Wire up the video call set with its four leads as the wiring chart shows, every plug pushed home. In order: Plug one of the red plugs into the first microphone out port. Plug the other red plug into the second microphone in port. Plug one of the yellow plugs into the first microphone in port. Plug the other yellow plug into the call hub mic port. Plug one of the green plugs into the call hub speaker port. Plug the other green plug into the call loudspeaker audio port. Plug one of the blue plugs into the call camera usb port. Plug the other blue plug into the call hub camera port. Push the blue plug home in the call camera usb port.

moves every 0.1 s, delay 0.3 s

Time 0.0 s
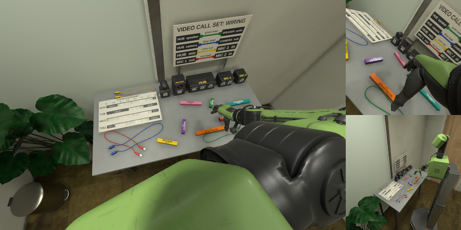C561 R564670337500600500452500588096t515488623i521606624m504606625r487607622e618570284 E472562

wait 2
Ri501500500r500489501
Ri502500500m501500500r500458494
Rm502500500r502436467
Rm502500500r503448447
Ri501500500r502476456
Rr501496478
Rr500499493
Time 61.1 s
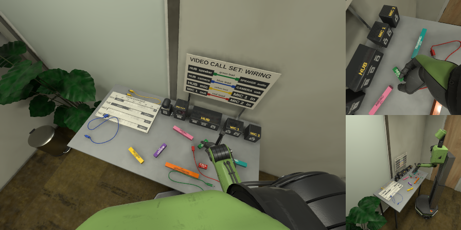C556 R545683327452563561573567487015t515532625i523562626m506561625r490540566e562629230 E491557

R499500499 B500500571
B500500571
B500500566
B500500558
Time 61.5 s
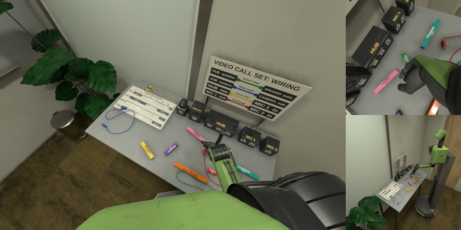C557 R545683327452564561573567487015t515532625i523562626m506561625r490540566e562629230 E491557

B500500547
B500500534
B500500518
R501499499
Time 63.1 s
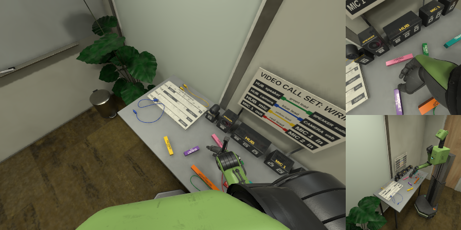C556 R555684319450569553583555508015t515532625i523562626m506561625r490540566e575623220 E491557

R522500484500485490500
R522500484499485490500
R522501484499485490500
R521501485498485491500
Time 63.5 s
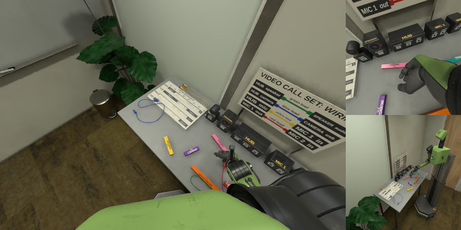C556 R565684312450576542587542527015t515532625i523562626m506561625r490540566e588615216 E491557

R521501485498485491500
R521500485497485491500
R521501484497485491500
R521501484496485491500
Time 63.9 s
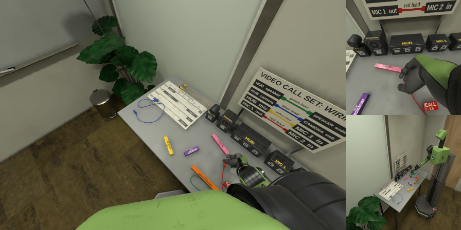C556 R575685305454584529583530546015t515532625i523562626m506561625r490540566e599605215 E491557

R521501485496485491500
R520501485496485492500
R520502484496485492500
R521502484495484492500
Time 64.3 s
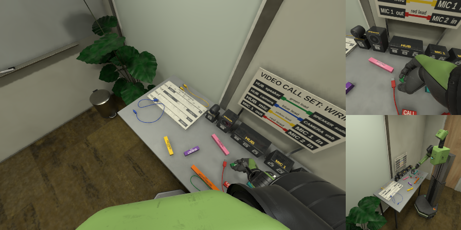C556 R584686297461591515574522564015t515532625i523562626m506561625r490540566e609595217 E491557

R521502484495484492500
R522502483495485493500
R522503482495485494500
R523503481495484493500
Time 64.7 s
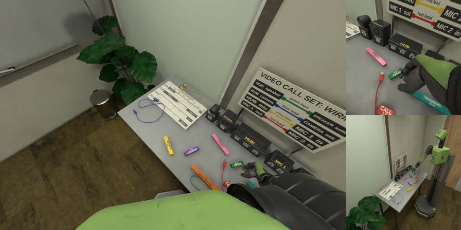C556 R594687290470595501560518578015t515532625i523562626m506561625r490540566e616586220 E491557

R524504481495484494500
R526505479495484494500
R530507476495484494500
R530508475496485495500
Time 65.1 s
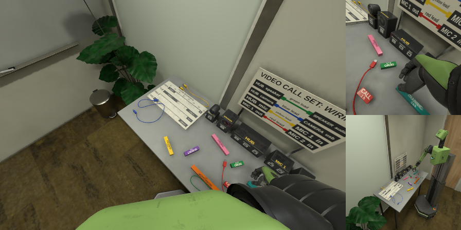C556 R604688282481597488541519589015t515532625i523562626m506561625r490540566e621578224 E491557

R522506481497489496500
R512503489498494497500
R505501495
R501500499500499500500
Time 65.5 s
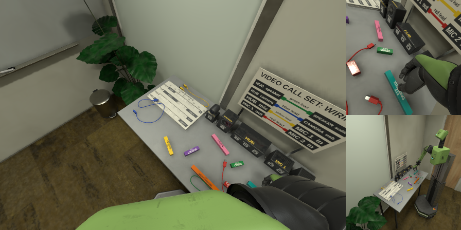C556 R617691271493597478522523595015t515532625i523562626m506561625r490540566e622574225 E491557

hold
hold
hold
hold
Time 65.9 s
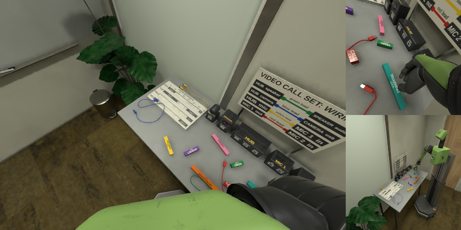C556 R619692270495597477518523595015t515532625i523562626m506561625r490540566e623574224 E491557

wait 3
R486503491499498499500
R473506481498496498500
R470510477499497500500
R473512479501501502500
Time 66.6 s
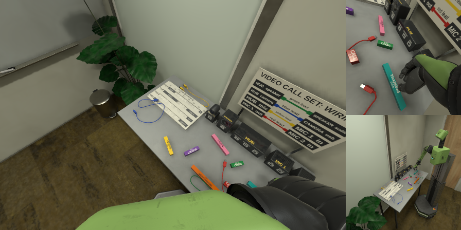C556 R617693268496597476518524596015t515532625i523562626m506561625r490540566e622575223 E491557

R482512486501503502500
R491510493501503501500
R497505498500502500500
hold
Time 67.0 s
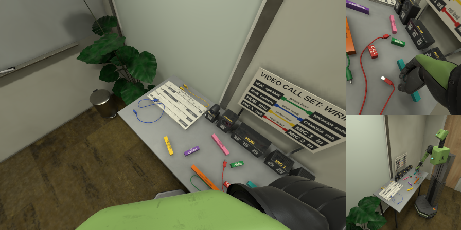C556 R607698260495597476517524596015t515532625i523562626m506561625r490540566e615582212 E491557

hold
hold
hold
hold
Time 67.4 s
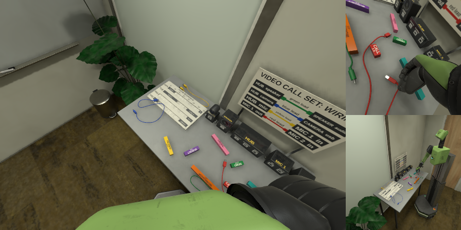C556 R606699259495597477519524595015t515532625i523562626m506561625r490540566e613583210 E491557

hold
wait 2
R491506505502500500500
R485511509503500499500
R488512507
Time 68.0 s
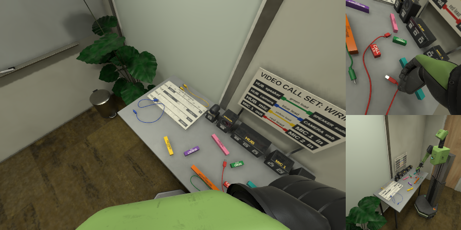C556 R606699259495597477519524595015t515532625i523562626m506561625r490540566e613583210 E491557

R495510503501501499500
R499508501
R500507501501500499500
R500505500
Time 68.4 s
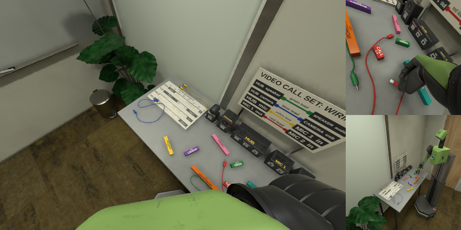C556 R601703262496598480520521596015t515532625i523562626m506561625r490540566e607591208 E491557

R500503499
R499504494500500500500t500501500
R499507490
Rt501502500
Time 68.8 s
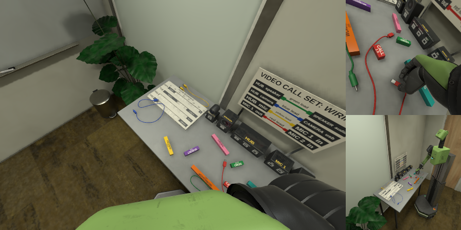C556 R601705262497598480520520596015t515531624i523562626m506561625r490540566e605593207 E491557

R500503498500500500500
R500500500500500500500
hold
Rt500502500i501498500m500499500
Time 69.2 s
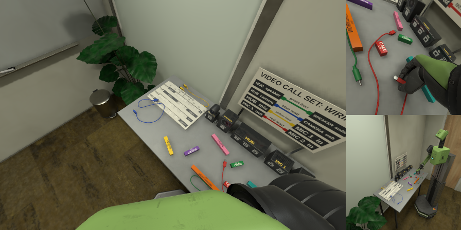C556 R601707259496598480520520596014t515532625i523561626m506561625r490540566e603593206 E491557

Rt500505500i500494500m500496500
Rt500505500
Rt500501500i500499500m500498500
Rt501508497i499496498m500498498
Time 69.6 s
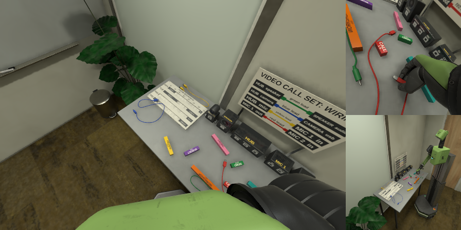C556 R601707259496598480520520596011t515534625i524560626m506560625r490540566e604593206 E491557

Rt502516494i499493497m500494497r500500497
Rt502523490i498489495m500491495
Rt502521492r500500497
Ri498488495m499490495r500500497
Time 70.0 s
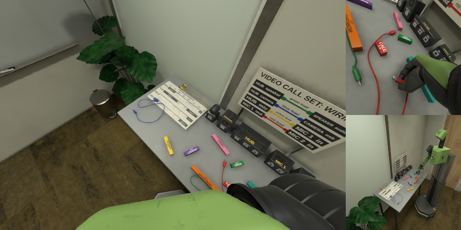C556 R601707259496598480520520596008t515536624i524558626m506560625r490540565e604593206 E491557

Rt502519493r500500497
hold
Rt502517494i497490497m500491496r500500498
Rt501508498i499495499m500496499r500500499
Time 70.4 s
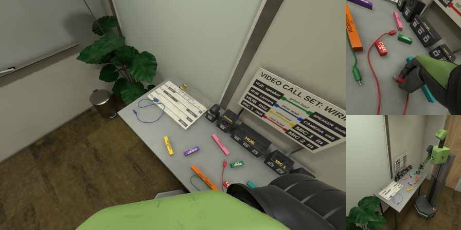C556 R601707259496598480520520596007t515537624i524558625m506559625r490540561e604593206 E491557

R500499500t500499500i500501500m500501500r500500501
R500498500t500498500i501502500m500502500
R500498500t500497500i500503500m500503500
R499494500500500501500t500497500i500504500m500504500
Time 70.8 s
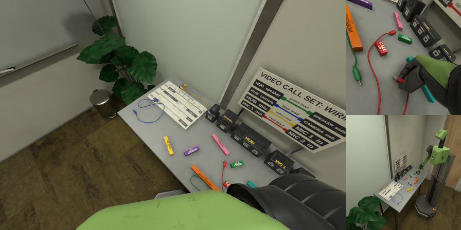C556 R601707259496598480520520596009t515536624i524559626m506560625r490540560e604593206 E491557

R499489500499499501500
R500490500t500498500m500501500r500500501
Rt500498500r500500503
Rt500498500i499501500r500500504
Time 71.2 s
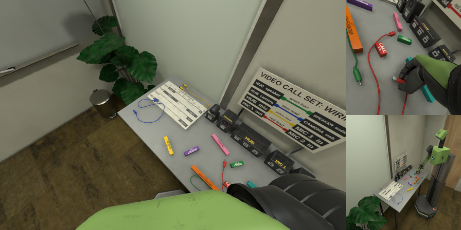C556 R601704259495598479519521596016t515532624i524563626m506564625r490540561e606591206 E491557

hold
Rt500501500i499498500m500498500r500500503
R504496499t501504499i500497499m500498499r500500501
R509491498499500501500t501500500i500498500m500499500r500500501
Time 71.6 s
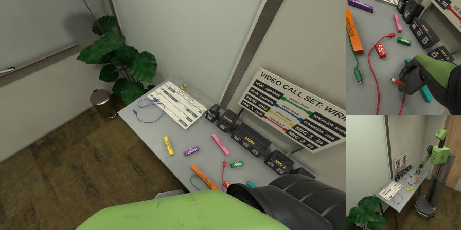C556 R601703259495598479518522596019t515530624i524564626m506564625r490540565e607589207 E491557

R511490498499500501500t501504499i500497499m500498499
R510492499499500501500t501511497i499494498m500495498r500501498
R507494499t502519494i499490497m499491497r500500497
R502497499499500500500t499497501i500502501m500501501r500500501
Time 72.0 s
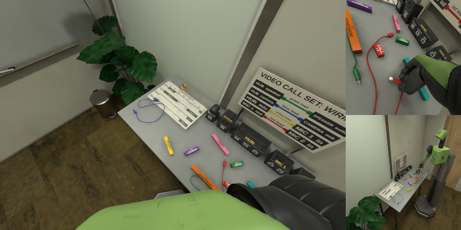C556 R604700259494597478518523596015t515532624i524561625m506562625r490540566e611585209 E491557

Rr500500502
Rr500500502
hold
hold
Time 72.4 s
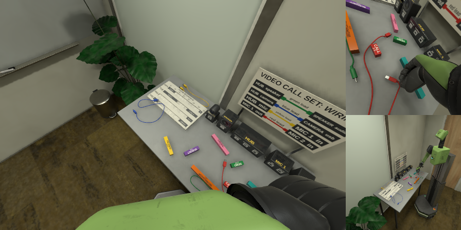C556 R606699258494597477518524595007t515537623i523559625m506560624r490540566e613583210 E491557

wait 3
R499501502501499500500
R491506508502494498500
R483510513504489496500
R486511510503492496500
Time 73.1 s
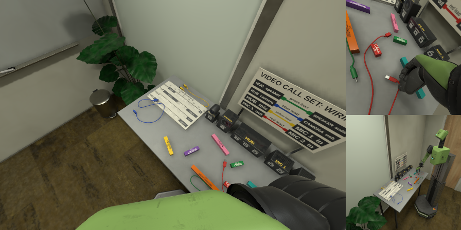C556 R606699258494597477518524595014t515533624i523561625m506561625r490540566e613583210 E491557

R495510504
R500508500501500499500
R500506500
R500505500
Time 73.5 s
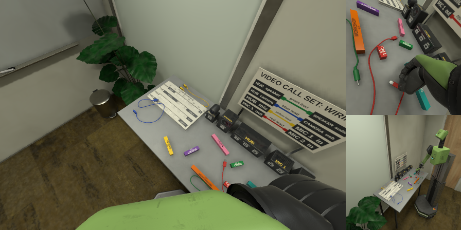C556 R601703262501598481509519598014t515533624i523561626m506561625r490540566e607591207 E491557

hold
Rt501502500
R501503501500501500500
hold
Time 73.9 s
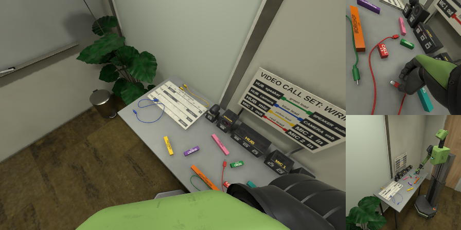C556 R601705262502598482509518598016t514531624i523561626m506561625r490540566e605592207 E491557

Rt502503500
R501503500
R501503499t502504500
R501504498
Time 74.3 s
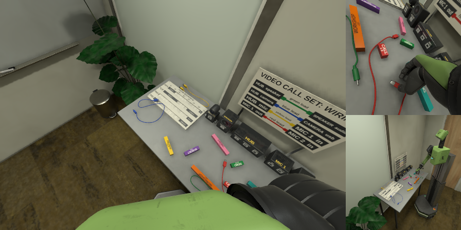C556 R601705262502598481510518598016t514530624i523561626m506561625r490540566e605592207 E491557

R501504497
R501505497t502503500
R501505498
R501504499t502502500
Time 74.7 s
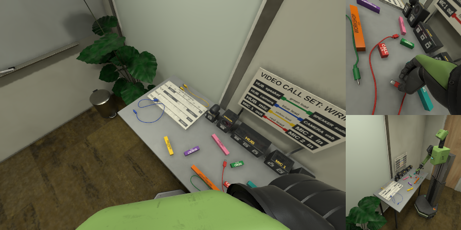C556 R601705262501598481509519598014t514532625i523561626m506561625r490540566e605592207 E491557

hold
hold
R501504501501500500500t502503500
hold
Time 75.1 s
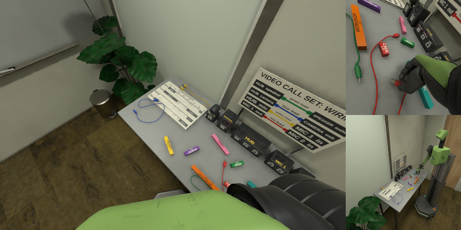C556 R601705261501598481509519598014t515532625i523561626m506561625r490540566e605592207 E491557

hold
R500504500t502506499
R500505499t502507498
R500505499t502508498
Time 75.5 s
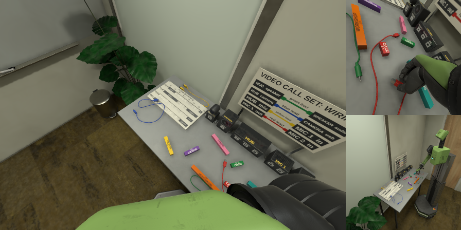C556 R601706261501598481509519598017t515529625i523561626m506561625r490540566e605592207 E491557

R500504498500500500500t500503499
R500502498
hold
Rt499500500i501500500
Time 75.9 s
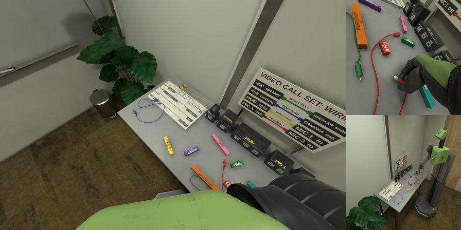C556 R601707260501598481509519598012t517535624i523562626m506562625r490540566e603593206 E491557

Rt499499500
R500501498
Rt499499500
Rt499499500
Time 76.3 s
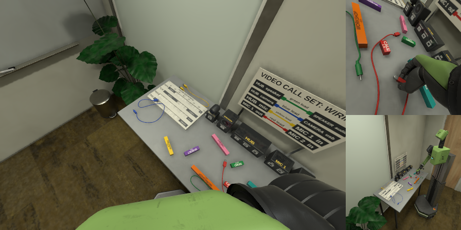C556 R601707260501598482509518598012t516535624i524561625m506562625r490540566e604594206 E491557

Rt499499500
Rt500499500
hold
hold
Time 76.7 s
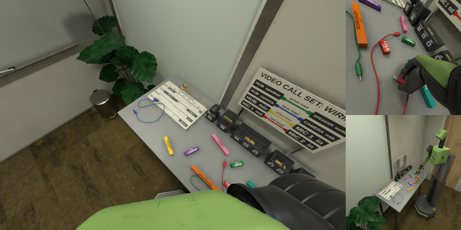C556 R601707260501598482509518598013t515533624i524560625m506562625r490540566e604594206 E491557

R500498499t500497500i500505501m500503500
R500496501i500506501
R500493502m500502500
R500491502500499501500i500501500
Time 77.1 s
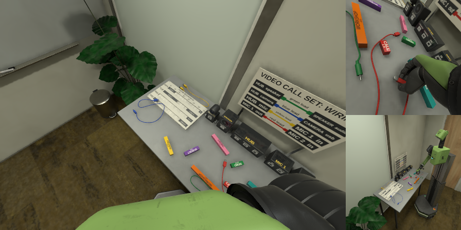C556 R601707260501598481509518598014t515532624i524560625m506562625r490540566e604593206 E491557

R500490504i500499499
R500491507500500500500
R500495507
R500498505
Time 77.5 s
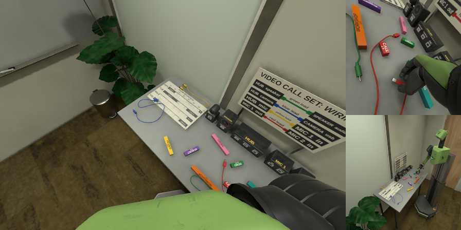C556 R601704261500598481508519598020t515530624i524566626m506564625r490540566e607590207 E491557

hold
R500500501
hold
hold
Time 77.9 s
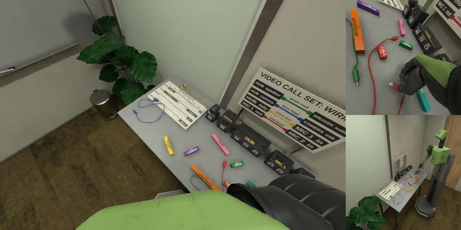C556 R601702263501598481508519598020t515530624i524565625m506564625r490540566e608590208 E491557

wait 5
R500504499
R500507498500501499500
R500507499
R500504500
